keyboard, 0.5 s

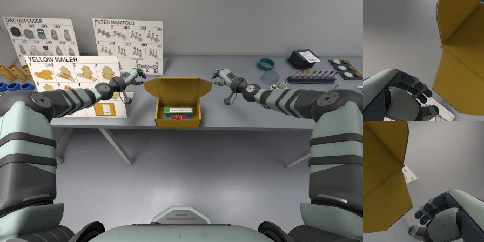R 162 496 585, -36 75 56, -40 -67 63, 12, tips 12 27 105, 18 52 105, 3 52 105, -10 53 102. L -188 496 588, 37 75 55, -42 67 -62, 14, tips 12 -26 105, 18 -52 105, 4 -53 105, -11 -52 102. Base. Head 0 55. Camera 1465, 0 82 57, 100 0 0

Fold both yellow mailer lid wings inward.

R> a25 f5 s14 L> d20 f8 s14 x1
